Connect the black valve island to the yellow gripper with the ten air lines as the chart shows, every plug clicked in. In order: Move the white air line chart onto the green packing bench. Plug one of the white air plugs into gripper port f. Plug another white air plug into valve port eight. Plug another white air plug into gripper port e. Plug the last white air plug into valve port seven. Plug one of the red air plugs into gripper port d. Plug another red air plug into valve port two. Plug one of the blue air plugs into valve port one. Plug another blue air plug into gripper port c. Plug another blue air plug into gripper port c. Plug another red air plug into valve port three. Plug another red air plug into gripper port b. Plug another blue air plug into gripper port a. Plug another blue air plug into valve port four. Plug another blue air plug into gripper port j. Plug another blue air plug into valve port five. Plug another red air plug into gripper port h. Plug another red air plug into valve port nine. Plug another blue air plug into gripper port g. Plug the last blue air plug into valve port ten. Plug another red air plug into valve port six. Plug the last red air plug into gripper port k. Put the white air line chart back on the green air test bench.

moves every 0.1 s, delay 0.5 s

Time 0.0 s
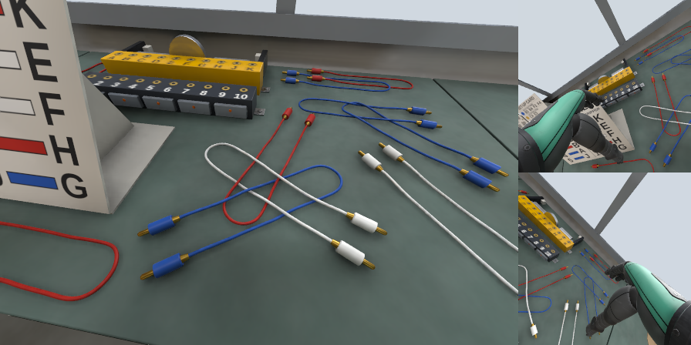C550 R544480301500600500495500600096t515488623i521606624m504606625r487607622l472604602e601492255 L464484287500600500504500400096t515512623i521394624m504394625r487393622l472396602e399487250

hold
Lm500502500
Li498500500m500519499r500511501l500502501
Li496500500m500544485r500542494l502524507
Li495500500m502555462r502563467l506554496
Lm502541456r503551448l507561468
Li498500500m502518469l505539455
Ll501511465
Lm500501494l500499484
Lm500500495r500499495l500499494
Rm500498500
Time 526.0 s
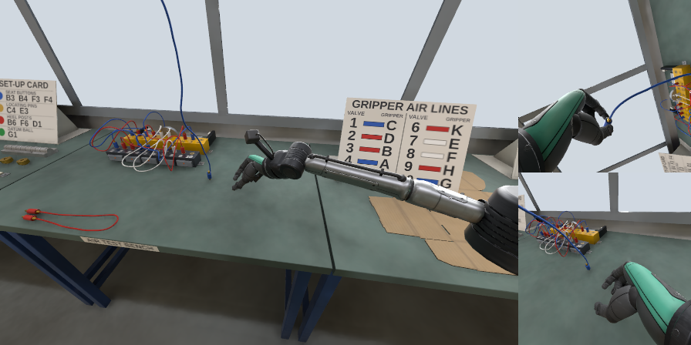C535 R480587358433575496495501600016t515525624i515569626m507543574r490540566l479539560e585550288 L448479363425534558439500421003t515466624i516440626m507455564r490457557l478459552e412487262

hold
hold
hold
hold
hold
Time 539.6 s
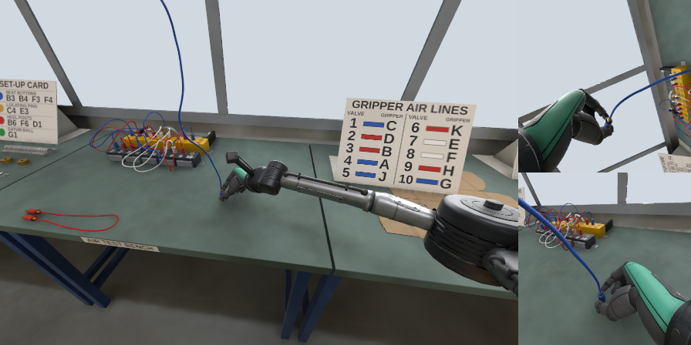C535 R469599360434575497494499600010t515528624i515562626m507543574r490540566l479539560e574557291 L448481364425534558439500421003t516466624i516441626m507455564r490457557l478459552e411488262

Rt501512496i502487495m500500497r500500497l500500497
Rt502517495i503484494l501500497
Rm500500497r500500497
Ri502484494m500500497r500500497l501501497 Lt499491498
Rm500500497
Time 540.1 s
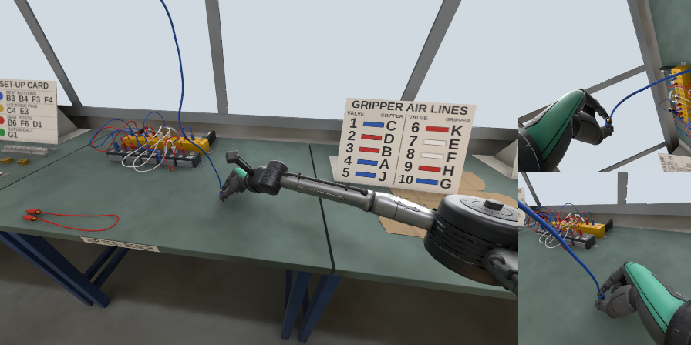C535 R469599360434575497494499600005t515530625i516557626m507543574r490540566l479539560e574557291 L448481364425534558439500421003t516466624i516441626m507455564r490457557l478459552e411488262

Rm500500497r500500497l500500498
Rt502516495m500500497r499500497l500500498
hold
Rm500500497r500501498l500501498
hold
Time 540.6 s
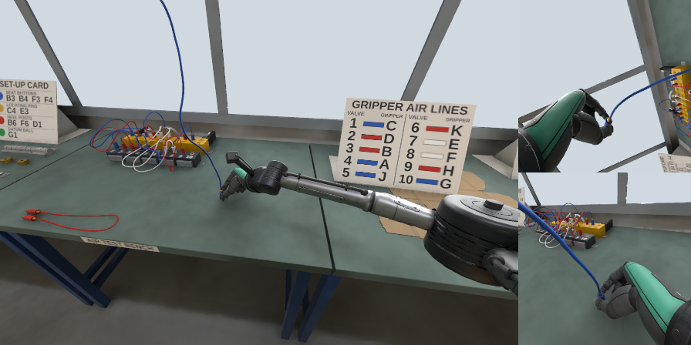C535 R469600360434575497494499600003t515532624i516556626m507543569r491540561l479540555e574557291 L448481364425534558439500421003t515466625i516441626m507455564r490457557l478459552e411488262

hold
Rm500501498r499501499l500501499
Lt502491497i501508498
hold
R500498499r500501499l500501499 L500501499499500499500
R500494499 L501508498498499496500
R500487499 L501518497496497492500
R500478499 L501531495493494486500
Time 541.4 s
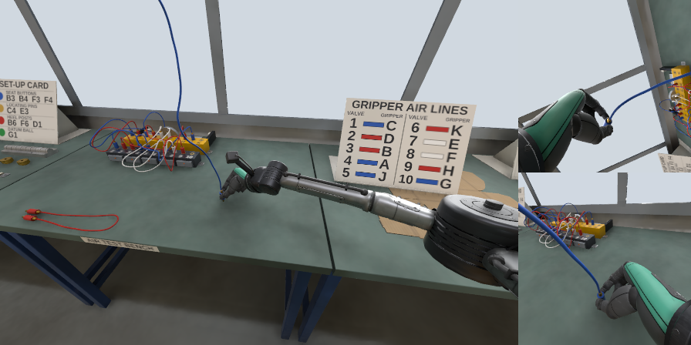C535 R469599360434575497494499600003t515532624i516556626m507544564r490541557l479541552e574557291 L448481364425534558439500421003t514466625i516441626m507455564r490457557l478459552e411488262

R501470498 L502543494491493481500e494508504
R501466498 L502551493489492479500e491511504
R501464497500500499500 L501554492488491477500i501511497e489514506
R501463497 L501556492488491476500t501490497i501512496m500500499r500500499e486517506
R501463497 L501556492488491476500t501488496i502514495e484520505
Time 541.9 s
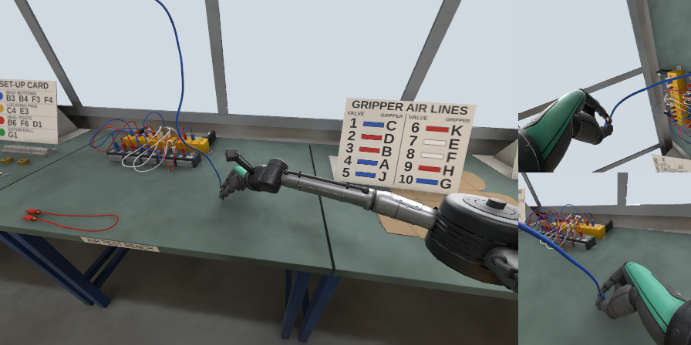C535 R469596360434575497494499600004t515532624i516556626m507545563r490542556l478542551e575555291 L448487362427542554441501419003t515465624i516440626m507455564r490457557l478459552e410490263

R502463497e502480501 L501556491487491476500t501486496i502515495e483522505
R504463495500500499500 L501555492487491476500t502484494i503515494e482523503
R506464493 L501551491489491476500t501485495i502514495l500499499e481523500
R509467491499500499500 L501545488490491475500t502487496i502512496r500499499e479525497
R511467489 L502530485491491474500t501489497i501511497e478521491
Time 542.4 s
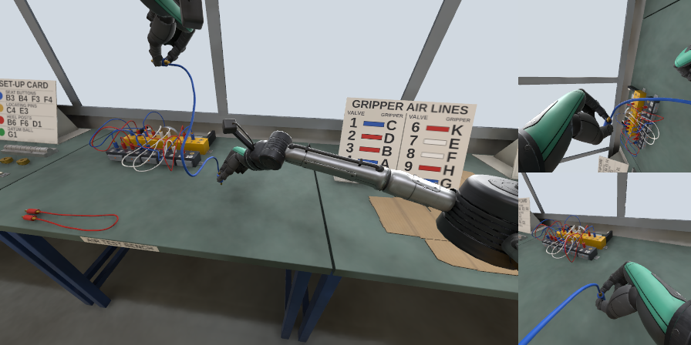C535 R470577358435576497495499600003t515532624i516556626m507545563r490542556l478542551e577546292 L450516357446578531456505410002t515465624i516441626m507455564r490457557l478459551e403498266

R512468487500500499500 L502517483493491474500t501488496i502513496
R514472484 L503508480494490473500t501489497i502511496
R516478481499500499500 L504502479495490473500t501492498i501508497l500500501
R519487478 L504500479496491473500i501509497r500500501
R521493476500499498500 L504500481497491473500t502489497i502510497
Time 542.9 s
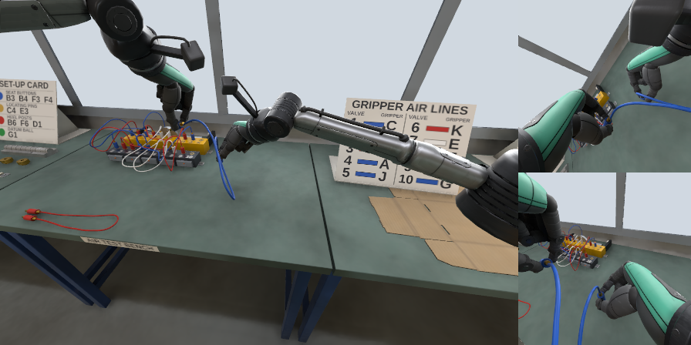C535 R473559355436577497495500600003t515532624i516556626m507545563r490542556l478542551e581537291 L452544351484599506474501404002t515465624i516441626m507455563r490457556l478458551e392510264

R521497475500499498500 L502501485497491474500t502487496i502512496
R520499477 L501501488498492477500t502486496i502513496r500500499
R515500483499500499500e515497489 L501501492499494483500t502485495i502515495
R509500489 L501501495500496489500t501490497i501510497l501500499
R504500495 L500500498500498494500t501493498i501508498l501500500
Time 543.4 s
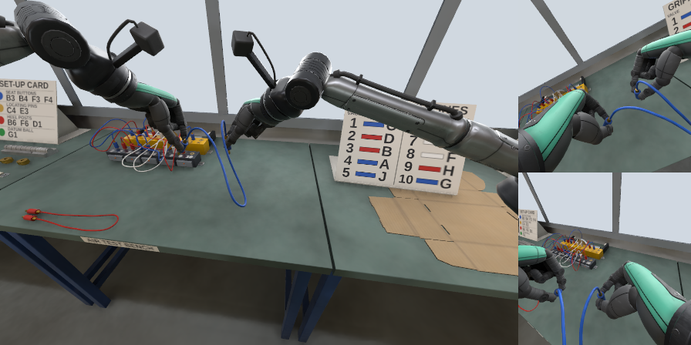C535 R481548347437577497495500600003t515532624i516556626m507545563r490542556l478542551e588534288 L456548341528596498490501400003t515466625i516441626m507455563r490457556l478458551e382518256

L500500499m500500501r500500501l501501500
Ll500501501
hold
hold
hold
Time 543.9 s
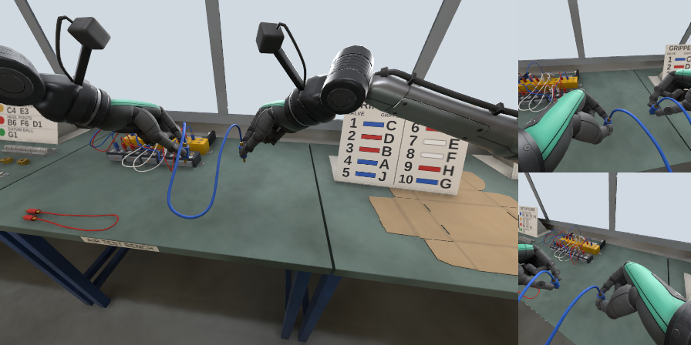C535 R490547336439579497495500600003t515532624i516556626m507545563r490542556l478542551e598533281 L458548336561579502504500400002t515465625i516440626m507455563r490457556l478458551e375527246

B501502499
B505507498
B510516496
B516524493
B521532490
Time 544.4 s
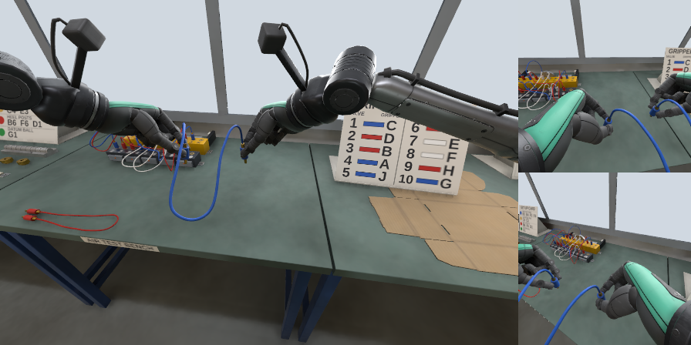C535 R490547336439579496495500600003t515532624i516556626m507545563r490542556l478542551e598533281 L458547335562578502504499400003t515465625i515440626m507455564r490457557l478459552e375527246

B525539489
B529545487
B533550485
B535554484
B537556484
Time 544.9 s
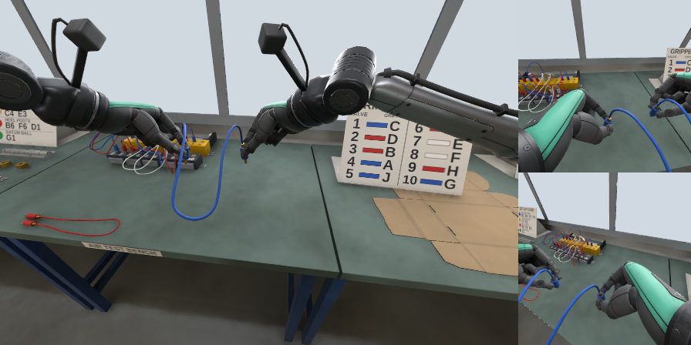C535 R490547336439579497495500600003t515532624i516556626m507545563r490542556l478542551e595533282 L458547335562579502504499400003t515465625i515440626m507455564r490457557l478459552e373527248

B538557483
B538558483
B537557484
B535554484
B532550485
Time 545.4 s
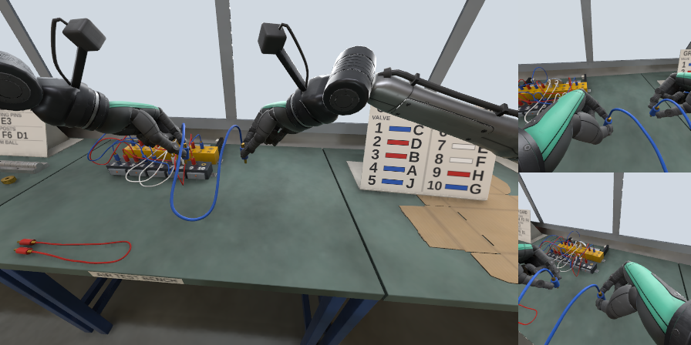C535 R490547336439579497495500600003t515532624i516556626m507545563r490542556l478542551e595533282 L458547335562578502504499400003t515465625i515440626m507455564r490457557l478459552e372527248

B529545487
B526539489
B521532491
B516524493
B510516495
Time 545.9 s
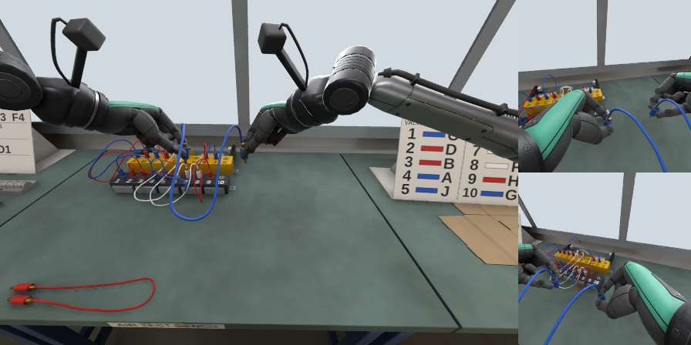C535 R490548336439579496495501600003t515532624i516556626m507545563r490542556l478542551e596533282 L458548335562578502504499400003t515465625i515440626m507455564r490457557l478459552e373527247

B505508498
hold
hold
hold
hold
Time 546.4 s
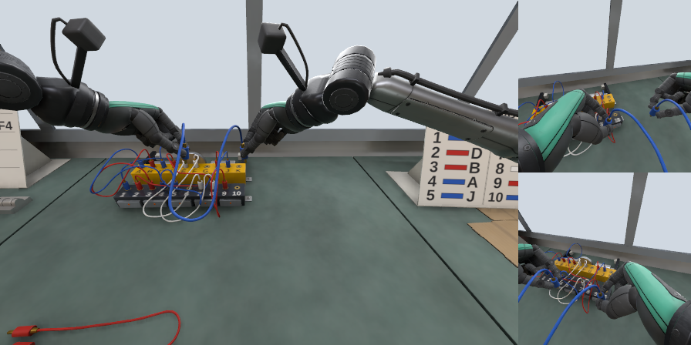C536 R490548336439579496495501600003t515532624i516556626m507545563r490542556l478542551e598533281 L458548335562578502504499400003t515465625i515440626m507455564r490457557l478459552e376527245

hold
Rt503517494i503485494r500501500
hold
hold
hold
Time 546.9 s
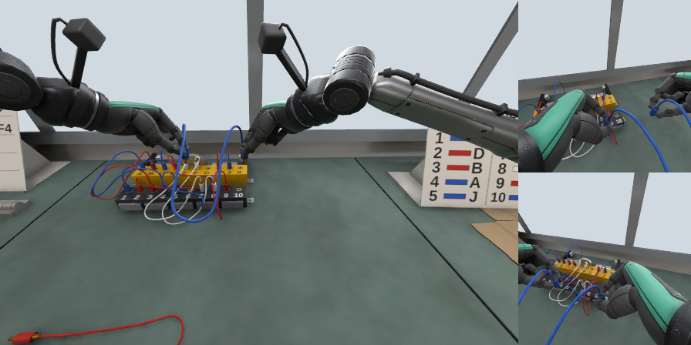C535 R490547336439579497495500600003t515532624i516556626m507545563r490542556l478542551e597533281 L458547335562578502504499400003t515465625i515440626m507455564r490457557l478459552e375527246

hold
hold
hold
R501500507 L499499505500496499500
R501500516500500501500t503515495 L498500511501491498500
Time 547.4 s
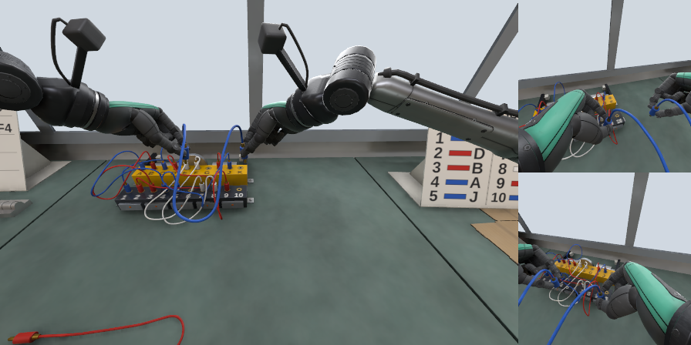C535 R490547336439579496495500600003t515533624i517557626m507545563r490543556l478542551e598533281 L458547335562578502504499400003t515465625i515440626m507455564r490457557l478459552e375527246

R501500529500500502500 L498501520501483497500
R501500540500500503500 L497501529501477497500
R503500548500501504500 L496501536502473496500t500492498i501510497r500501500
R503500551500501504500e481502512 L496501540502471495500t501490497i502511496
R503500552 L496500546503472495500t501488496i502513495m500500499r499500499
